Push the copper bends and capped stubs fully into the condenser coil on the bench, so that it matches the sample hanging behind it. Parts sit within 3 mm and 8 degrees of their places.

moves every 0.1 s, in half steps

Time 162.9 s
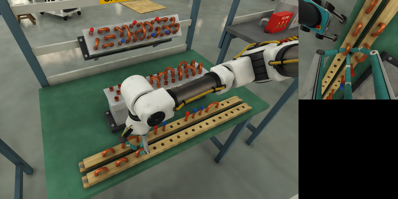C545 R495651332500600500454500589017t500482700i513508699m490506700e584567353

Ri497498501m505497500
Ri497498501m505497500
Ri496497500m501499500
Ri495497500
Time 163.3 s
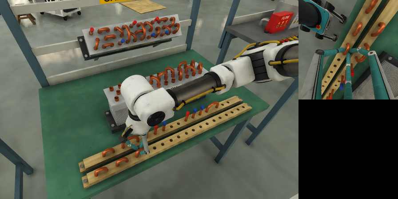C545 R495651333500600500454500589012t500481700i509505700m493505700e584567353

Ri495497499m499500499
Ri495497500
Rt500503499i498498499m503497499
Rt500504499m504497499
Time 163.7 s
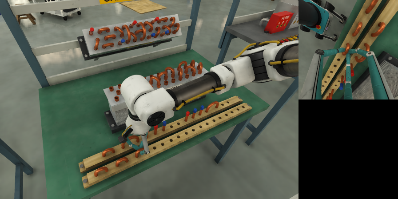C545 R495651333500600500454500589009t500481700i506504700m493504700e584567353

R503500495
R505498488t500503499m502498499
R506492486i498498499
R505478488i498497499
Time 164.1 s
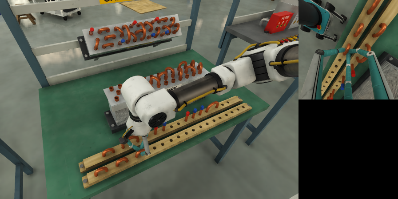C545 R496651331500600500454500589009t500482700i506504700m494504699e584567353

R501456496
R499426498
R497400503e500456527
R495376512e498444534
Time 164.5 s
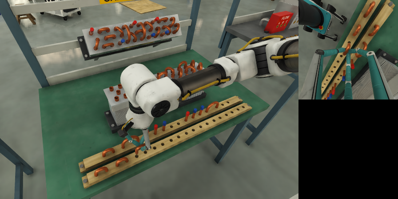C545 R496639331499600500454499589009t500481699i506504700m494504699e584564355

R492368529e494434537
R485368548e492430538
R480374566
R476380580
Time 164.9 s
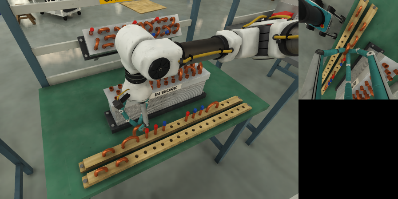C545 R494618340499600500454499589009t500481699i506504700m494504699e583553361

R475388591
R475396599
R474410608
R471428619
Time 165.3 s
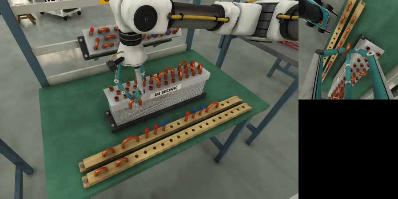C545 R490602357500600500454500589009t500481699i506504700m494504699e581542366

R470450630
R470470636
R475494626e475474506
R480522606
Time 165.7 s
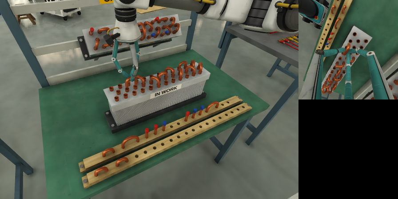C545 R485598378500600499454501589009t500481699i506504700m494504699e576536367

R486540573
R491544540
R496536516
R499522502
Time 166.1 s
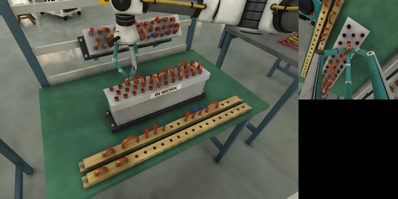C545 R484605386500600500454500589009t500481699i506504700m494504699e573537367

hold
hold
hold
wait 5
R501502496500502500500
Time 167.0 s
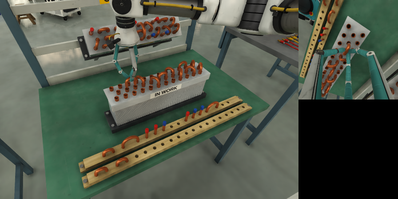C545 R484606386500600500454500589009t500481699i506504700m494504699e574538367

R501504496500504500500
R500508494
R501510496
R501512496
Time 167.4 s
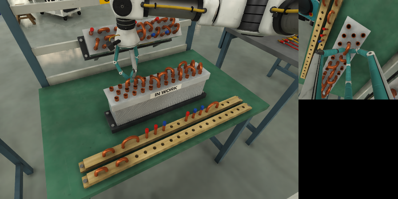C545 R484607386500600500455500589009t500481699i506504700m494504699e574539366

R499512498
R499512498
R498512499
R499510496
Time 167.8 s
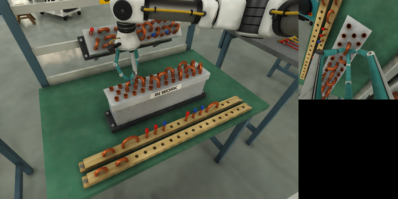C545 R484610386500600500455500589009t500481699i506504700m494504699e574540366

R499508496
hold
hold
hold
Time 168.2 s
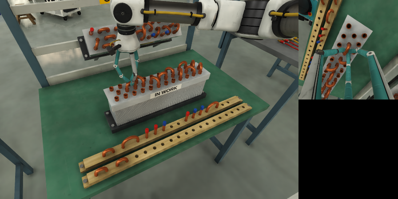C545 R484611386500600500455500589009t500482699i506504700m494504699e574541366

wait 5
Rt500501500i499499500m500499500
Rt500499500i500500501m500500501
Ri501500500m499501500
R499500498t500498500i502501500m498501500
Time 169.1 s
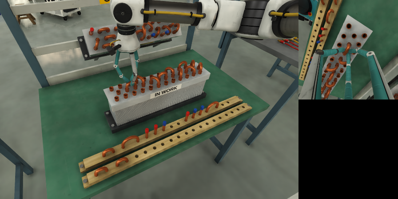C545 R484611386500600500455500589011t500480700i507504700m494505700e574541366

Rt500498500i503501499
Rt500497500i503501500m497501500
R499498496t500497500i508504500m492504500
Rt500499500i508505500m491504500
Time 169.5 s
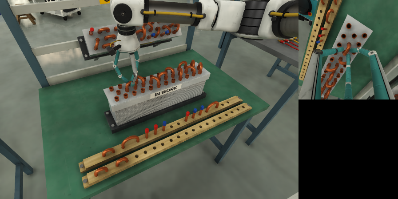C545 R484611386500600500455500589022t500477700i513507700m488507700e574541366

Rt500502500
Rt500503500
R499490498t500503500
R499478496
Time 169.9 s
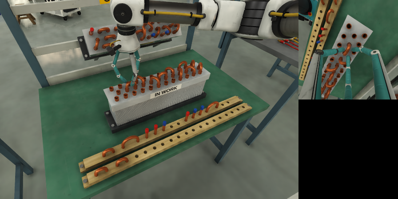C545 R484611386500600500455500589026t500480700i517510700m483509700e574541366

R497464482t500495500i505503500m495503500
R493454454
R486458419
R481474389e489502499
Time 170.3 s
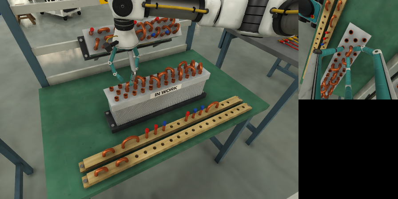C545 R483604378499600500455499589037t500475700i522513700m478512700e574539366

R478494369e488512495
R478510363
R478524363
R481538366
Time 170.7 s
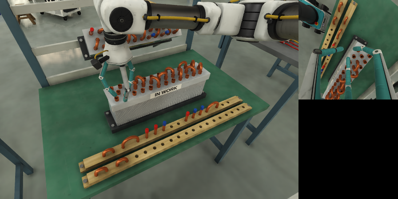C545 R479606356500600501455499589038t500475700i522513700m478512700e571542365

R487556372498498501500
R491570379
R495582385
R496588389500498500500
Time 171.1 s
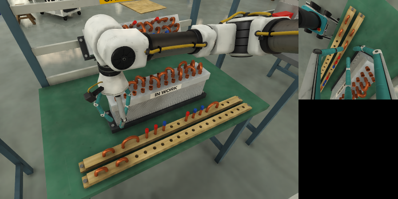C545 R478618337499600500454500589038t500475700i522513700m478512700e567551361

R496594401e482558468
R496600418e486554467
R497604442
R500606466
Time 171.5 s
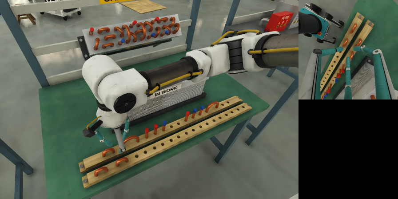C545 R477635324500600500454500589038t500475700i522513700m478512700e564560355

R499596484
R500572494
R499546498
R499524498
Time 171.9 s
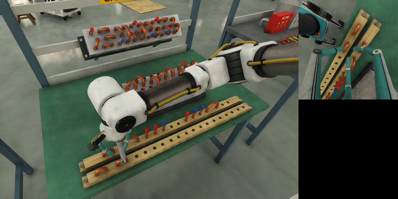C545 R478647323500600500454500589038t500475700i522513700m478512700e564567351

hold
R499502498500500500500
hold
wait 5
R499506498
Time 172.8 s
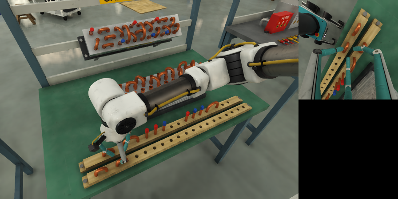C545 R478647323500600500454500589038t500475700i522513700m478512700e565567351

R499516498
R501522498
R501520498
R499512498
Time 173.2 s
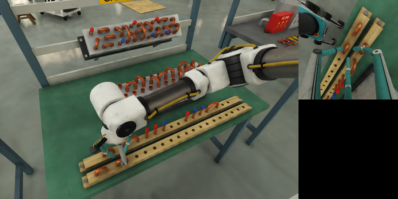C545 R478651323500600500454500589038t500475700i522513700m478512700e565568350

R499508498
hold
hold
hold
Rt500505500i495497500m505497500
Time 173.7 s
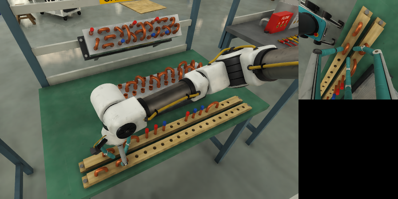C545 R478652323500600500454500589038t500475700i522513700m478512700e565569350

hold
Rt500505500i495497500m505497500
Rt500505500i495497500m505497500
Rt500505500i495497500m505497500
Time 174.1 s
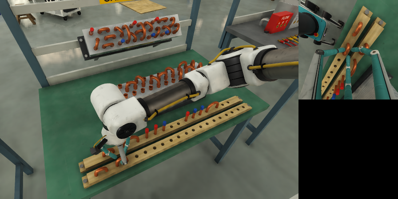C545 R478652323500600500454500589022t500482700i515509700m485508700e565569350

Rt500505500i495497500m505497500
Rt500500499i495497500m505497500
Ri495497500m505497500
Ri495497500m505497500
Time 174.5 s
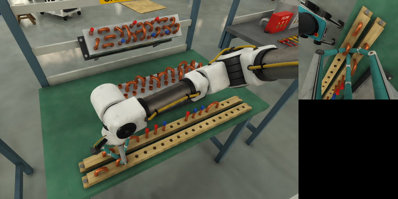C545 R478652323500600500454500589014t500482699i509506700m490506700e565569350

Ri495497499m500500499
Rt500499500i495497499
Rt500502500i498498499m504497499
R501498496m505497499
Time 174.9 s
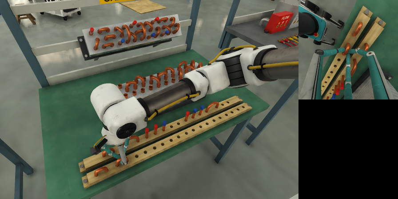C545 R478652323500600500454500589010t500481699i505504699m493504699e565569350

R503498489t500503499i501499499
R504490486t500502499m501499499
R505478488e502490508
R502456493m500498500e501480516
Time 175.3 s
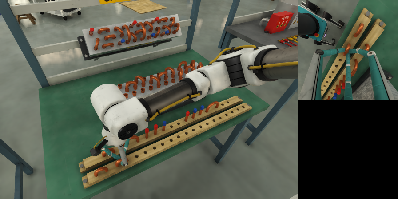C545 R479650322500600500454500589009t500481699i506504699m494504699e565569350

R501430496
R501404502
R500380513
R500372529
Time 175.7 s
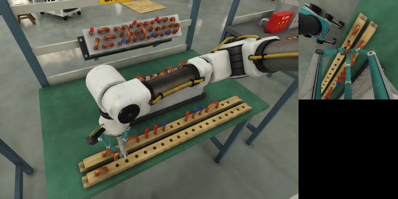C545 R479637322499600500454500589010t500481699i506504699m494504699e565564354

R500372550e506432540
R500380569
R500386585
R501392596
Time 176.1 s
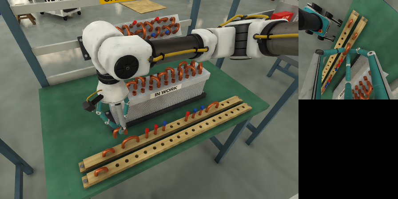C545 R479615335499600500454500589010t500481699i506504699m494504699e566553360

R503398601
R505408609
R510424618
R514442625
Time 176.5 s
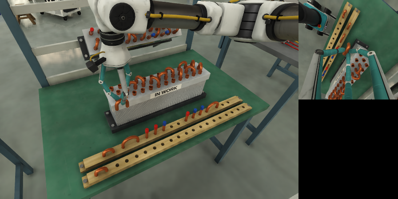C545 R480601353500600500454500589010t500481699i506504699m494504699e569543365

R519462632
R520490623
R516520604e521488506
R512540569
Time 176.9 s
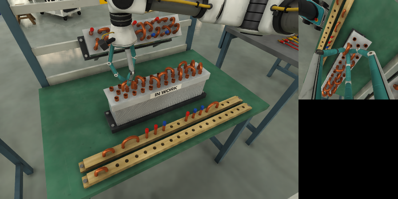C545 R483600373500600499454501589010t500481699i506504699m494504699e573538367

R506544536
R502534514
R501520502
R499510498
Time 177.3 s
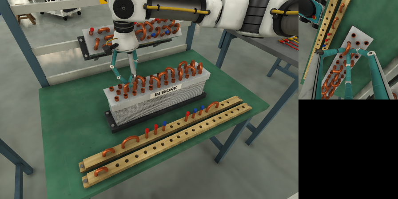C545 R483605376500600500454500589010t500481699i506504699m494504699e574540366

hold
hold
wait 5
R499502498502498499500
R499506498
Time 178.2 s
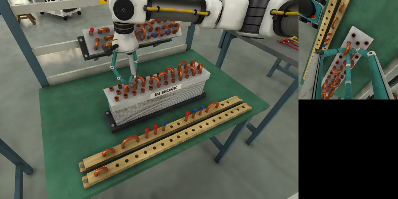C545 R483606376500600500454500589010t500481699i506504699m494504699e575540366

R499512498504498499500
R499512498
R499514498
R499514496
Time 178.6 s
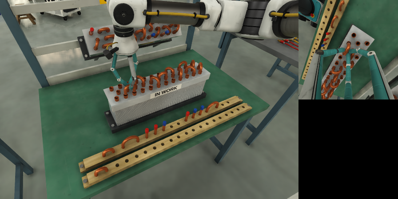C545 R483608377500600502453499588010t500481699i506504699m494504699e574541366

R499514496
R499512498
R499510498
R499506498
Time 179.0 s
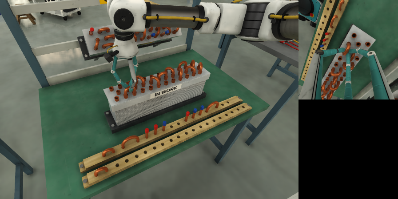C545 R483611377500600502453499588010t500481699i506504699m494504699e574542365

hold
R499500498
hold
hold
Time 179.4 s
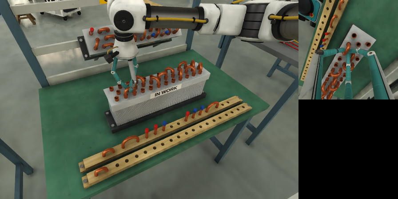C545 R483611377500600502453499588009t500481699i506504699m494504699e574542365

Rt500501500m500499500
Rt500500501i500501500m499500500
Rt500499500i501501500m499501500
Rt500498500i502501500m498501500
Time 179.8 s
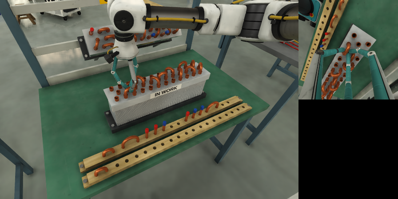C545 R483611377500600502453499588011t500480700i507505699m493504699e574542365

Rt500497499i503501500m498501500
Rt500496500i505502500m496502500
Rt500498500i508504500m491505500
Rt500501500
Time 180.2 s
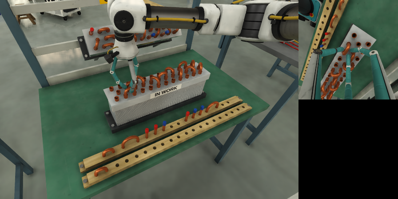C545 R483612377500600502453499588024t500476699i514508699m487508699e574542365

R499490496t500503500i504503501
R499478496t500504500
R492462481t500496500i506504500m494503500
R479452458t500495500i506503500m494503500
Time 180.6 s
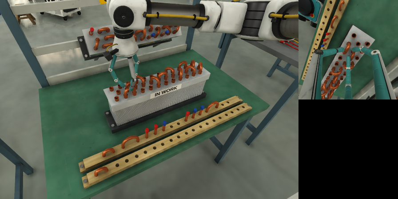C545 R483608376500600502453499588032t500477699i519511699m481511699e574541366

R461456426498500501500
R444472398
R435494382e437510485
R434514376
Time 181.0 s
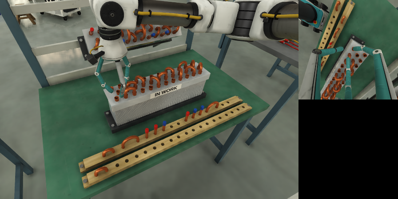C545 R475604360500600501453499588038t500474699i522513700m478513699e567541365

R439536378
R447560384
R457584398498502501500
R467602412
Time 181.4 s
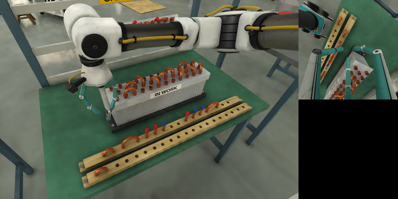C545 R466614342500600501454500589038t500474699i522513700m478513699e556548360

R476614428
R485618444e488558466
R490618461e493552469
R496614478e498546473
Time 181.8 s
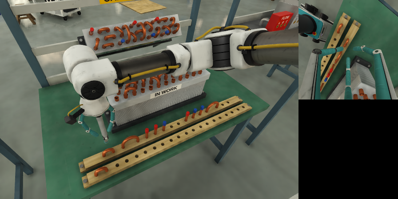C545 R464634333500600500454500589038t500474699i522513700m478513699e553557353

R497600489
R498576494
R499548496
R499524498
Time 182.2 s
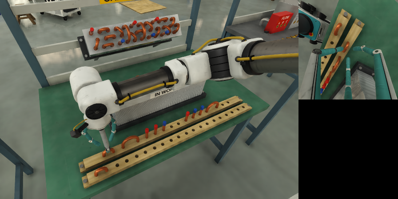C545 R463646333500600500454500589038t500474699i522513700m478513699e553563350

hold
hold
hold
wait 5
R499508498
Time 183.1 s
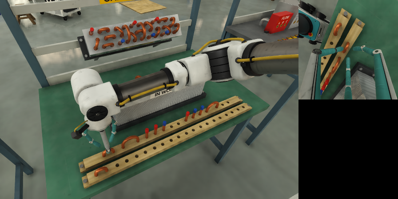C545 R463647333500600500454500589038t500474699i522513700m478513699e553564349

R499516498
R499522498
R499518498
R498514499
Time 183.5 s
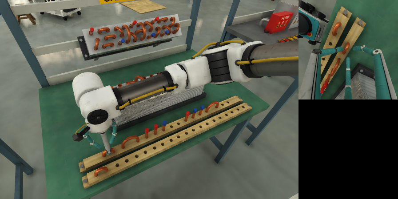C545 R463651333500600500454500589038t500474699i522513700m478513699e553565348

hold
hold
hold
Rt500502500i497499500m502499500
Rt500505500i496498500m504498500
